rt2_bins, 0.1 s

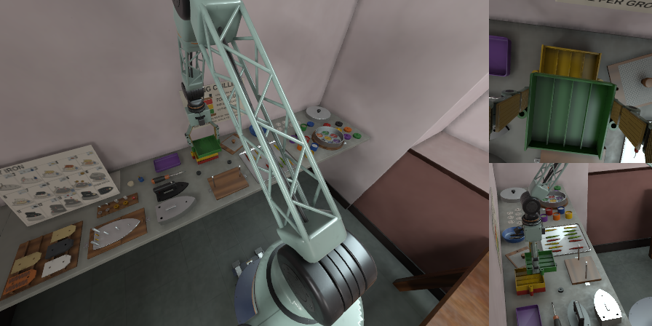R 869 30 142, 2 0 -100, -3 -100 0, 147. Base. Head -28 49. Camera 49 174 839, 58 -31 -75, -47 -88 0

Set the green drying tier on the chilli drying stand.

0 109 125 133 128 128 129 53 128 128 128 128 128
